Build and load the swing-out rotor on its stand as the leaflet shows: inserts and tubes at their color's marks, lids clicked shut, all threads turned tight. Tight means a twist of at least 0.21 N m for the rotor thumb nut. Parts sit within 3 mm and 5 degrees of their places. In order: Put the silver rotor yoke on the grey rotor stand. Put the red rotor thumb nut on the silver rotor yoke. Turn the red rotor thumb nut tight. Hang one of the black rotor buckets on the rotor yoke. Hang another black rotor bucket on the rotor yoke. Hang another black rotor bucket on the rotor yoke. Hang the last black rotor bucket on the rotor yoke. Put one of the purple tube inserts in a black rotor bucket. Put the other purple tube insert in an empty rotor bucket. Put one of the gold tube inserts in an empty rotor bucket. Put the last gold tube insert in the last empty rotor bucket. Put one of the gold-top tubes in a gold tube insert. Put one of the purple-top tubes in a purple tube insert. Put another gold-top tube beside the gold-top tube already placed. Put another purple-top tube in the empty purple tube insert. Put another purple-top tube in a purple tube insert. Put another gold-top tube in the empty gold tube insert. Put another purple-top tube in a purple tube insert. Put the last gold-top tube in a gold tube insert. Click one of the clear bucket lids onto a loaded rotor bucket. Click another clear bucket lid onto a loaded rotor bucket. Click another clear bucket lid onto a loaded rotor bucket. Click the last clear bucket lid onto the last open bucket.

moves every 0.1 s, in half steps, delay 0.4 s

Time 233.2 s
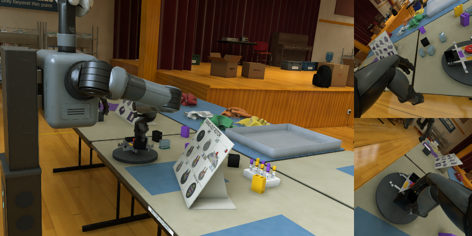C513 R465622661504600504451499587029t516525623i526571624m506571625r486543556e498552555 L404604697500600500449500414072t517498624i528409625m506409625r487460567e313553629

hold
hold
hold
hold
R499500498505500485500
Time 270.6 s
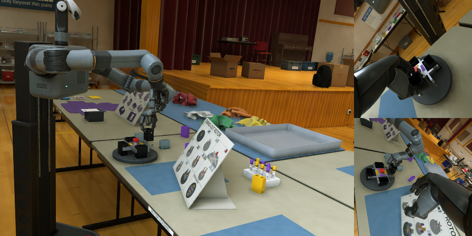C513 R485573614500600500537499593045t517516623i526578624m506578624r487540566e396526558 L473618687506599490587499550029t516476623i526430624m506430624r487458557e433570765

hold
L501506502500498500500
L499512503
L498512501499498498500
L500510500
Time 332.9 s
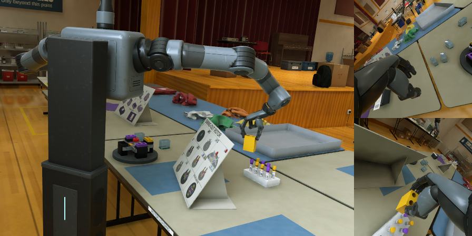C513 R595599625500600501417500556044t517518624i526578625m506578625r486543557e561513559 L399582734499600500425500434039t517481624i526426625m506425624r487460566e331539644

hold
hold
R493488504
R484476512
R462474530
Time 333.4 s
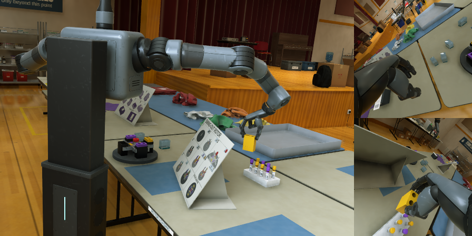C513 R594599625500600501417500556044t517518624i526578625m506578625r486543557e561513558 L398582734499600500425500434039t517481624i526426625m506425624r487460566e331539644

R437478547
R415488565
R400494579t505535489i498481496
R394496584e502500527
R391498586
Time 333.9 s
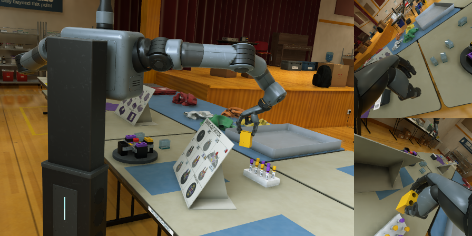C513 R589595630500600501417500556044t517518624i526578625m506578625r486543557e561511557 L398582734499600500425500434039t517481624i526426625m506425624r487460566e331539644

R392498584
R390498578503502501500
R383500566504506500500
R375504552504510500500e499504529
R371510533507514500500e498498520
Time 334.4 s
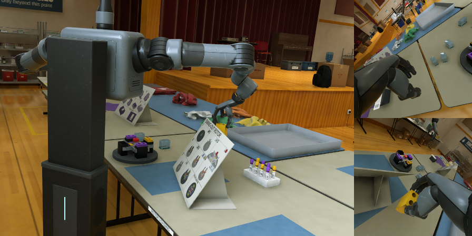C513 R561594652500600500417500555044t518518624i526578625m506578625r486543557e561510562 L398582734499600500425500434039t517481624i526426625m506425624r487460566e331539644

R369514515509516499500e500496512
R380514502509516499500e498498508
R389512497508516502500e498504515
R395514496508516502500e498526513 Le500500500
R396514495507514500500e495568503
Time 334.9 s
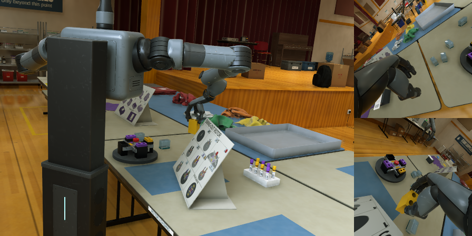C513 R528595666501600503422499563044t518517624i526578625m506578625r486543557e561513571 L398582734499600500425500434039t517481624i526426625m506425624r487460566e331539644

R395514493509516499500e488602496
R390516496509518499500
R377516497511520498500
R365516497511520498500
R361518497508520498500
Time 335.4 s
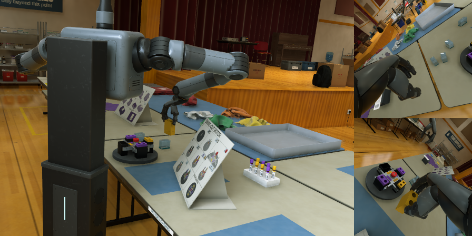C513 R495599666502599510433494574044t518517624i526578625m506578625r486543557e559525574 L398582734499600500425500434039t517481624i526426625m506425624r487460566e331539644

R368518498508516498500
R374518496506512499500e412584548
R395524496503508498500e421560543
R421528496e436542529
R451528497502502499500e457528514
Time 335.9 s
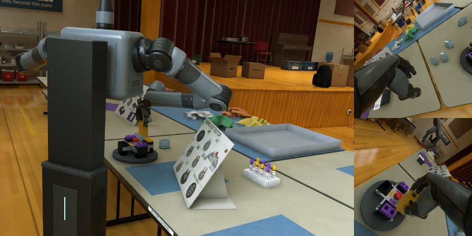C513 R463603666505599516446489583044t518517624i526578625m506578625r486543557e548552581 L398582734499600500425500434039t517481624i526426625m506425624r487460566e331539644

R476526498
R493516500
hold
hold
R499500498t503535489
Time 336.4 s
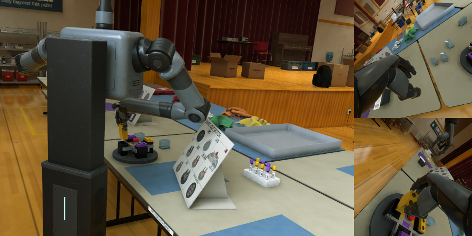C513 R441610666508598518450488586044t518517624i526578625m506578625r486543557e529567590 L398582734499600500425500434039t517481624i526426625m506425624r487460566e331539644

hold
hold
R503504498502496499500
R506508499
R504510500501498502500
R500510500501498502500
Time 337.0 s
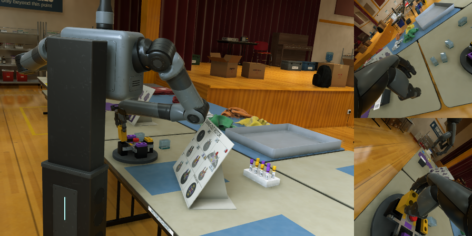C513 R440611665508598519450488586044t517517624i526578625m506578625r486543557e527569590 L398582734499600500425500434039t517481624i526426625m506425624r487460566e331539644

R499510498
R499510498
R498506497
R499502494
R498502492
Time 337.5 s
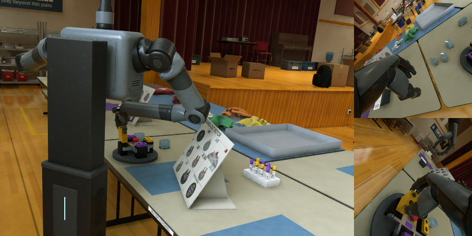C513 R441614665507598520448487584044t517517624i526578625m506578625r486543557e528568589 L398582734499600500425500434039t517481624i526426625m506425624r487460566e331539644

R499504494
R499506498
R501508502497500499500
R502512508492500502500
R505514513485500507500
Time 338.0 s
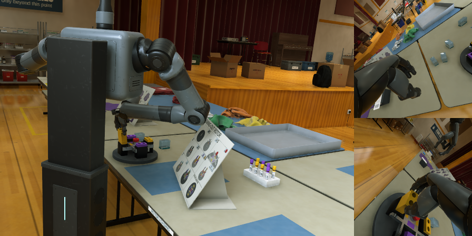C513 R441615664507598520448486584044t517517624i526578625m506578625r486543557e528569588 L398582734499600500425500434039t517481624i526426625m506425624r487460566e331539644

R507518515482500509500
R507522515484500508500
R503514510490500503500
hold
hold
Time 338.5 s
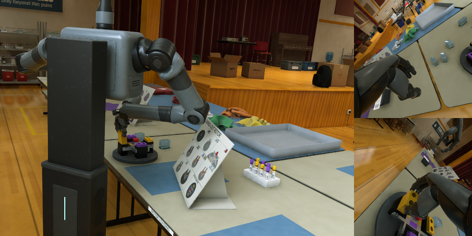C513 R441619666504599513448491585044t517517624i526578625m506578625r486543557e528568590 L398582734499600500425500434039t517481624i526426625m506425624r487460566e331539644

Rt503536489i499480496
hold
hold
R501502502497500502500
R502508503493500504500
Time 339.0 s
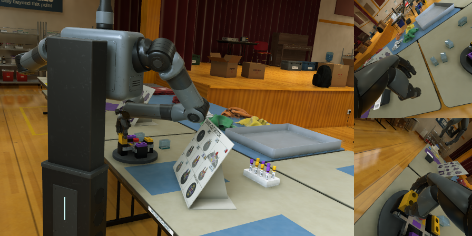C513 R442621667502600506449496586044t517517624i526578625m506578625r486543557e527568592 L398582734499600500425500434039t517481624i526426625m506425624r487460566e331539644

R503518505495500503500
R502526503497500502500
R500530500
R500526500
R500518500
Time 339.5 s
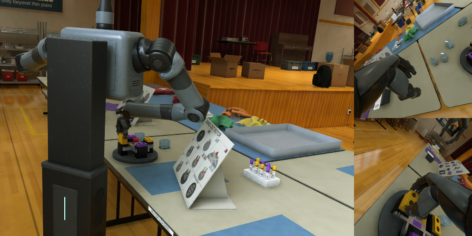C513 R442622667501600504449497586044t516517624i526578625m506578625r486543557e528567592 L398582734499600500425500434039t517481624i526426625m506425624r487460566e331539644

R500512500
R500504500500500500500
hold
hold
Rt503527493i499485497m500486496
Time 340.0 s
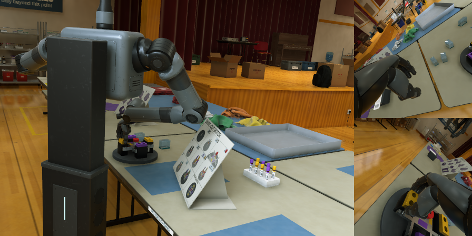C513 R442629668500600502449498586044t516517624i526578625m506578625r486543557e526569591 L398582734499600500425500434039t517481624i526426625m506425624r487460566e331539644

Rt501510498i500495499m500495499
Rt500499500i500501500m500501500
Ri500502500
Rt500499500i500502500m500502500
Rt500499500i500502500m500502500
Rt500494500i500505500m500506500r500499502
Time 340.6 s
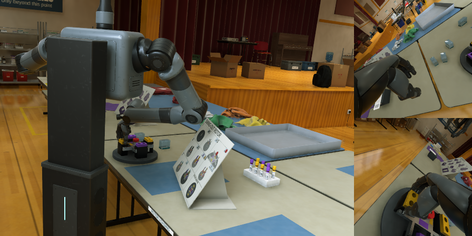C513 R442629668500600502449498586046t516516623i526578624m506578624r486543557e526569591 L398582734499600500425500434039t517481624i526426625m506425624r487460566e331539644

Rt500490500i501508500m500509500r500499505
Rt500493500i500505500m500506500r500499505
Rt500498500i500501500m500501500r500499506
Rm500497500r500499505
Rr500499504
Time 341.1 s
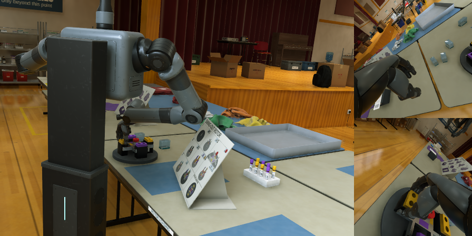C513 R442630668500600502449498586056t516511624i527583625m506584625r487542558e526569591 L398582734499600500425500434039t517481624i526426625m506425624r487460566e331539644

Ri500499500m500499500
Rr500500501
R500496500e504492507
R500484500e508490509
R503470501e510488505
R516458500
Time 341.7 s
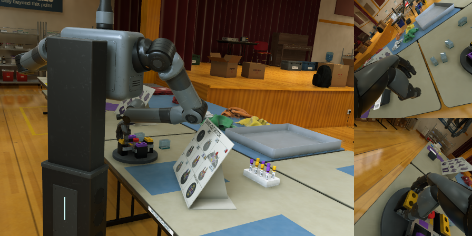C513 R442630668500600502449498586062t516507624i527586625m506586625r487540566e526569591 L398582734499600500425500434039t517481624i526426625m506425624r487460566e331539644

R536448502
R570458504
R604474505
R623484508
R631486508
